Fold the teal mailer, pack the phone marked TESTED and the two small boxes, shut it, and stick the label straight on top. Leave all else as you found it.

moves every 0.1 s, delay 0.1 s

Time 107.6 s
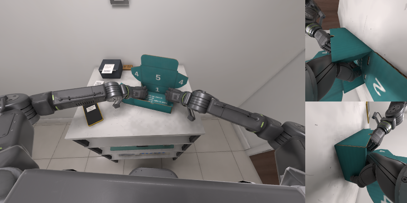C554 R527619346517571569403501523014t512527603i516555603m504553604r490555602l477556592e609586278 L486623356512563576403492522000t514464603i515453605m504457606r490461601l477459591e397573293

R500496499504501512500
R501497498504500512500
R502497498504500513500
R502498498504500512500t507536480i500486495m500487495r500498500l500498500
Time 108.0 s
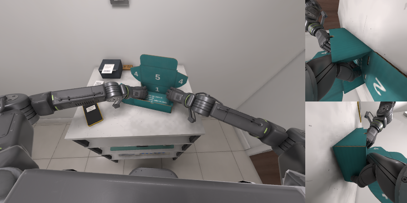C554 R528618345508570571404486525011t511529603i517553603m504553604r490555602l477556592e611588273 L486623355512563576403492523000t514464603i515453605m504457606r490461602l477459591e396573293

R501499498503500510500r500495500l500495500
R500499498502500508500t508533481m500487495r500492499
Rt509533481i500491497m500489496r500494498l501496499
Rt509534480i500492497r501494498l501495499
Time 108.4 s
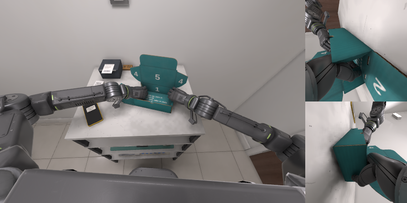C554 R528618345500569573406475524004t510532603i517547602m504549604r489553602l477556592e613590268 L486623355513563576403492523000t514464603i515453605m504457606r490461602l477459591e396573292

Rl501496499
R499499499501500501500i500493497
Rt509534479r500494498
Rt510534479
Rm500489494
hold
R498500499499500497500t509529484i500496498m500491495r500495498l501497500
R496503499498499491500t508526487i500499499m500492496
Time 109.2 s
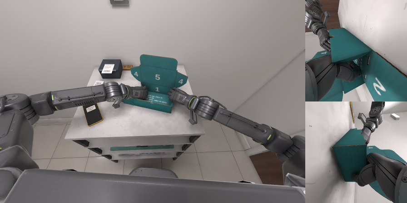C554 R528618345500568573406474524004t511531603i517547602m504549605r490553602l477555592e613590268 L486623355513563576403492523000t514464603i515453605m504457606r490461602l477459591e396573293

R496505499496498485500t508523490i500500501m499493497r500496498
R495506500496499483500t508521491i500501501r500497499e492491523
R495506500496499483500t507520492m500494497
R495508500496500485500t507519493m500495498r500499500l499499500
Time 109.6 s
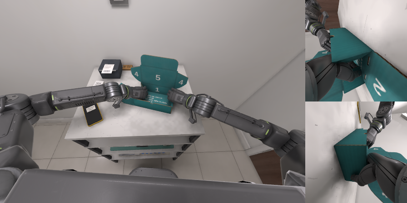C554 R528619345509570571403489523005t512531603i517549603m503548604r489551601l478553592e611588273 L486623355512563576403492522000t514464603i515453605m504457606r490461602l477459591e396573293

R496510499496500488500t507518493i500498499m500496499
R496512499497500491500i500499499m500497499
R497513499t508518493m501498499l500499500
R497514498t508517493l500498500
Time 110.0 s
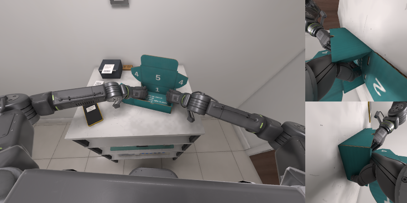C554 R528621345520570568403504524005t511530604i517548603m503547604r489550601l477552592e608586278 L486623356512563576403492522000t514464603i515453605m504457606r490461602l477459591e396573293

R497514498t503517493
R498514498
R498513499t503518494
Rt505518494
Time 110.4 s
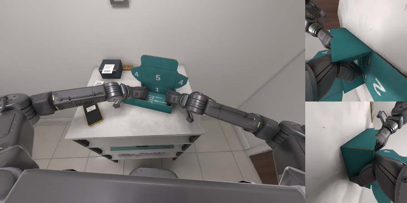C554 R528623345521572566403506524006t509528604i517548603m504547603r489550601l477550592e608587279 L486623356512563576403492522000t514464603i515453605m504457606r490461602l477459591e397573293

hold
hold
R502510501503496499500i500501501 L502502497501497500500
R504509502504493499500 L502502494501494500500
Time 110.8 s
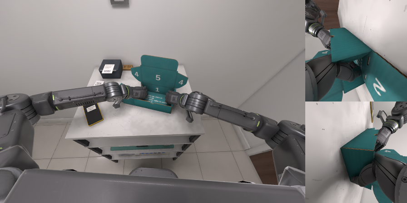C554 R527623345521573565403506524007t508528604i517548603m504546603r489550601l477550592e607587280 L486623356512563576403492522000t514464603i515453605m504457606r490461602l477459591e397573294

R506508503504491499500 L502502490501491500500
R508507503504490499500 L502502490501490500500
R509507503504489499500 L503502490501490500500
R510506503503489500500 L502502491501490500500
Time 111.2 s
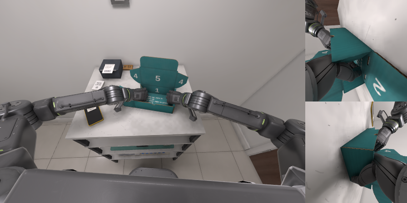C554 R529623346516573567401507515006t509529604i517549604m504547604r489550601l477550592e610584279 L486623352505564577401492513000t514463603i515453605m504457606r490461602l477459591e397578291

R510505503503489500500 L502502490501491500500t496475486
R509505503503490501500 L501501491501491500500
R508505502i500499499 L500501494
R506505501503495501500 L499501498502496500500
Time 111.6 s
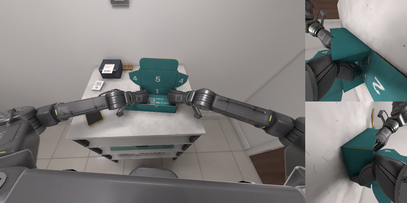C554 R531622346509572569400508505006t510531604i517550604m504548604r489550601l477550592e612580279 L486623348497564577400492503000t514463603i515453605m504456606r490460602l477459591e397583288

Rt504517494i500497499m500495499l500499500 Lr501504498
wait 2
Rl501499500
L501500500500500500500
Rl500499500
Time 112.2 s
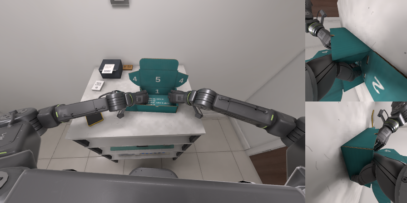C554 R531622346508572569400508504005t510531604i517550604m504549605r489550601l477549592e613579278 L486623348495564577400492501000t514463603i515452605m504456606r491460602l477459591e398584288

hold
hold
L501500500500500500500t495477487r500504498
hold
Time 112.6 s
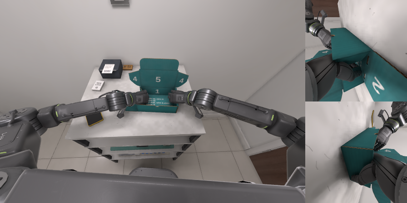C554 R531622346508572569400508504005t510531604i517550604m504548605r489550601l477548592e613579278 L486623348496564577400492501000t514463603i515452605m504456606r491460602l477459591e398584288

L501500500
hold
Lr501505497
R502506500502498499500t505525488i500493497m500492496r500499500 L500501501501500500500t497488495i501511496m500503499r501503499
R501507500502499496500t507531483i500489496m500490495r500498499 L499502502502500500500t500499500i500501500m500501500r500500501
R500509500502499494500 L499503503503500500500t500501500i500499500m500499500r500499500l500499500
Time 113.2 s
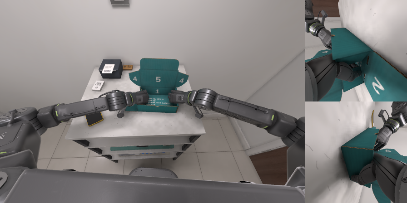C554 R531622346508572569400508504005t510531604i517549603m504548605r489550601l477548592e613579278 L486623347496565576400492501000t514463603i515452605m504456606r490460602l477459591e398584288

R499510499502499493500t507531483m501489495r501498500l500499499 Lt499501500i500499500m500498500r500498499l500498500
R498510499502499494500t507531482i499489495m501490496 L496502501497500500500t499502499i500498499m500498499r500497499l500497500
L491501500488501501500t499503500i499498500m500497500r500497500l500496500
Rt507532482r500498499 L490496500480501501500t498510500i500492499m500490499r500490500l499489500
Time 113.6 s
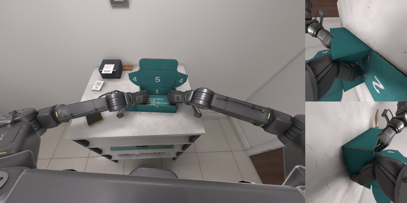C554 R530623347513571569401515504004t510532604i517549603m504548604r490548601l477547591e611579281 L485623348496564577400492501001t515465603i515450606m504454606r490458602l477457591e397584288

L493485500477500500500t498519501i501487500m500489500r500486500l500486501
L493469498478499500500t498521501i502484500m500486500r500483500l500480501
L489451492482497499500t499516501i501487500m499485500r500483500l500486501
L481448486480494497500t500508500i501494500l500488499
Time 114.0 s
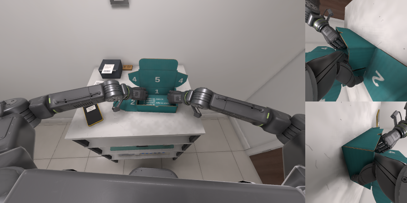C554 R530623346514571569401516503004t510531604i516548603m504547604r490547601l477547591e611579281 L483620347495580559400492503029t513482604i516437605m504442606r490444602l477442592e396575291

L473459481475489494500r499492500
R500509500 L466475480468486492500i501500500
L461487481465486491500l500498500
L452498489468490486500
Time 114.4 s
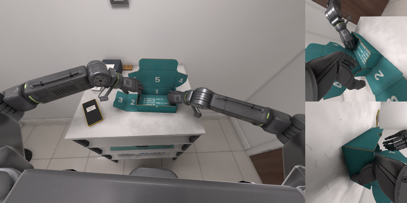C554 R530623346514571569401516503004t510531604i516548603m504547604r490547601l477547591e611579281 L475606341496594534400497494046t512489604i517431605m503431606r489431602l477430591e390565289

L441509502476497479500
L443526513486503474500
L459546519495506473500
L479549516500506478500
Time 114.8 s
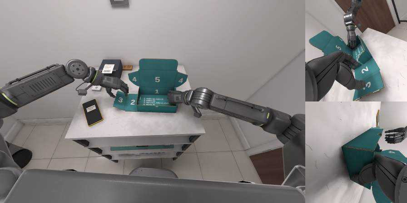C554 R530623347514571569401516503004t510531604i516548603m504547604r490547601l477547591e611579281 L458608339515599504402516487046t513490604i518431605m503431606r489431602l477429592e383566278

L492535510
L498516504501501495500e503506502
hold
hold
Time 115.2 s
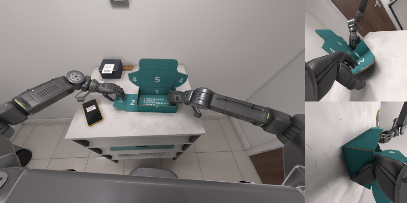C554 R530623346514571569401516503004t510531604i516548603m504547604r490547601l477547591e611579281 L453621343535594503407535492046t513490604i518431605m503431606r489431602l477429592e385573277

hold
hold
L514501497
L528503495500499501500
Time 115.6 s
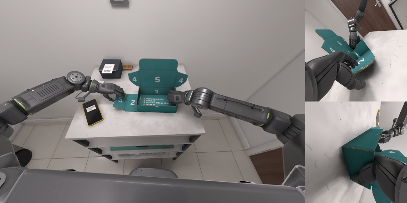C554 R530623346514571569401516503004t510531604i516548603m504547604r490547601l477547591e611579281 L453621343535594503407535492046t513490604i518431605m503431606r489431602l477429592e385573278

L537502495
L537499497
L529491499
L521483499
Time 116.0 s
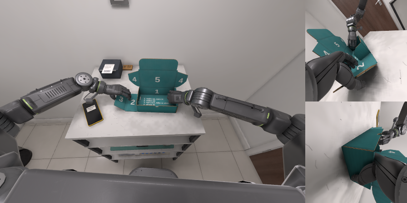C554 R530623346514571569401516503004t510531604i516548603m504547604r490547601l477547591e611579281 L463621342534594503406534491046t512490604i518431605m503431606r489431602l477429592e387574280

L518473499500500501500
L522465499500500502500
L532462499500500503500e509484519
L542464499499500504500t501494501
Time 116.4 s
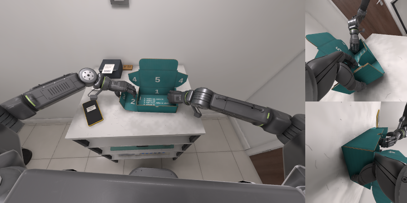C554 R530623346514571569401516503004t510531604i516548603m504547604r490547601l477547591e611579281 L470613341532595503406533491051t512495604i518431605m503431606r489431602l477429592e388572283

L552472499499500506500t501493501
L558484498499500508500t501492500
L553501498499500510500t501493500
L543516499499500512500
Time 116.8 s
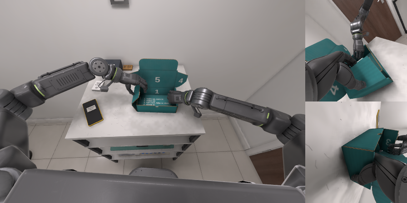C554 R530623347514571569401516503004t510531604i516548603m504547604r490547601l477547591e611579281 L486603341526597502404526491047t513491605i518431605m503431606r489431602l477429592e395568294

L526527499500500513500e527498522
L514532500500500513500t501494500e522500516
L504524500500500509500e511499508
L500513500e506500504
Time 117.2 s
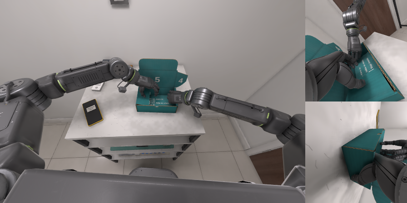C554 R530623346514571569401516503004t510531604i516548603m504547604r490547601l477547591e611579281 L497610341511599501401511491043t513486605i518431605m503431606r489431602l477429592e405567303

Lt499502500
Lt499503500
Lt499504500
Lt499504500
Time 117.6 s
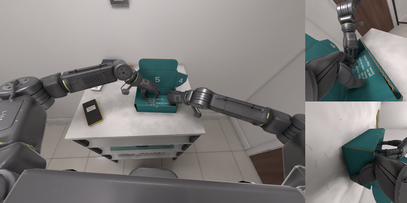C554 R530623346514571569401516503004t510531604i516548603m504547604r490547601l477547591e611579281 L497613341506600501401506491042t513485605i518431605m503431606r489431602l477429592e407567304

Lt499505500
Lt499506500
Lt499506499
Lt499507499
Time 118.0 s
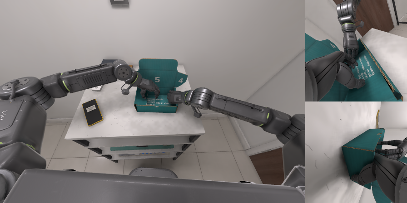C554 R530623346514571569401516503004t510531604i516548603m504547604r490547601l477547591e611579281 L497613341507600501401507491043t513486605i518431605m503431606r489431602l477429592e407567304

hold
L499498500t499501501i500502500m500503500r500502500l500503500
L493477500500503497500t500497501i500505500m500506500r500505500l500505500
L484452499500506495500t500496501l500505500
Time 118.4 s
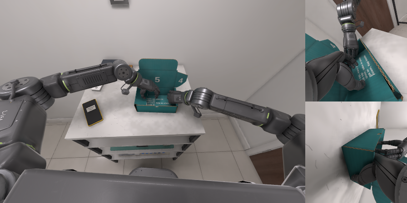C554 R530623346514571569401516503004t510531604i516548603m504547604r490547601l477547591e611579281 L497613341507600501401507491044t513489604i518431605m503432606r489431602l477430592e407566304

L466443500501507492500t500497500i500502500m500502499r500504500
L448451501501506491500t501485498i500507499m500504499
L432469503502504491500t502476494i500512498m500506498
L422485505502502491500t499502500i500500501m500500501e457496456
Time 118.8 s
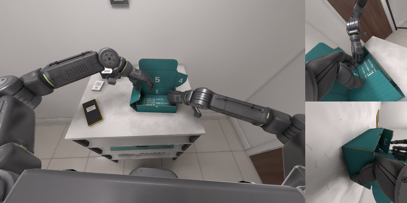C554 R530623346513571569401516503004t510531604i516548603m504547604r490547601l477547591e611579281 L487597341514599501401514497033t513482604i518437605m503437605r489436602l476434592e399562299

L419500507503500490500t499511502i500495501m500497501
L422511508504499488500
L448533507506498486500
L480551506507498485500
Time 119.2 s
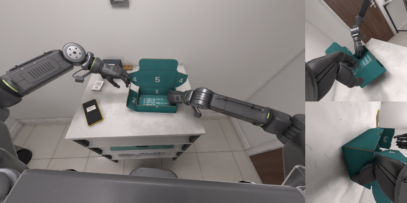C554 R530623346514571569401516503004t510531604i516548603m504547604r490547601l477547591e611579281 L462595343526596505403526499033t513482604i518437606m503437606r489436602l476435592e386562283

L522547503508497488500
L552530502509496493500e512519511
L564512500512495498500e513510516
L561504500515493500500e512503517
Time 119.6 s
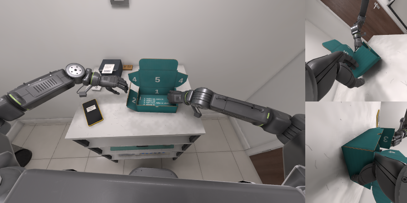C554 R530623346514571569401516503004t510531604i516548603m504547604r490547601l477547591e611579281 L464609345540591514408540499035t513484605i518437606m503437606r489436602l476435592e385570280

L550502500518492503500
L541503500519492506500
L529507499520494513500
L519512498520495520500
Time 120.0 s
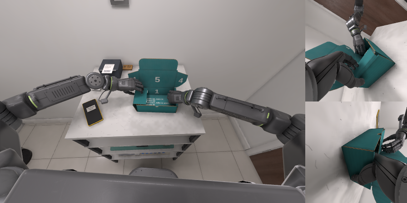C554 R530623347514571569401516503004t510531604i516548603m504547604r490547601l477547591e611579281 L481611346534588535407537498035t513484605i518436605m503437606r489436602l476435592e389570286

L510517498520496523500i500501500
L506518500520496523500
L503514501515497516500
L501507502509498509500t501495500
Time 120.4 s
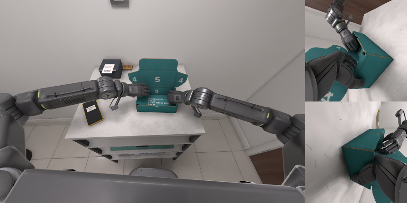C554 R530623347514571569401516503004t510531604i516548603m504547604r490547601l477547591e611579281 L486615346511583555401513500039t512488605i517436606m503437606r489436602l476435592e393570290

Lt502494499
hold
Lt502493499
Lt501493499i501502499
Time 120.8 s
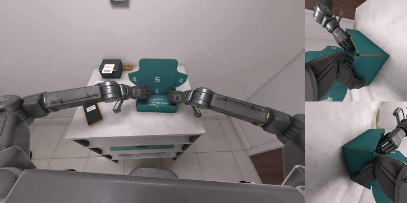C554 R530623347514571569401516503004t510531604i516548603m504547604r490547601l477547591e611579281 L486617346504579562400505499039t512488605i517436606m503437606r489436602l476435592e394572291

L499502501501501501500t501498500i500501500m500506500r500505500l500505500
L498503500504502502500t500499500
L497503500506503502500i499500500m500506500r500505500l500505500
L496503500506502502500m500506500r500505500l500505500
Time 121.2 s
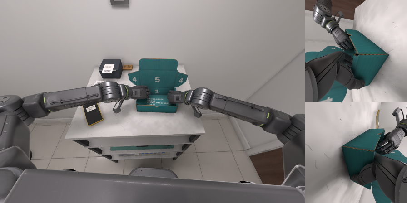C554 R530623347514571569401516503004t510531604i516548603m504547604r490547601l477547591e611579281 L486617346504578563400505500037t512488604i518436605m503441606r489440602l476438592e394572291

L495502500506501500500m500506500r500505500l501505500
L495501500506500499500t501490499i500505500m500502499r500503500l501503500
L495501500505500497500t502476495i500512498m500504497
L495501500503500495500t501480496i500510498
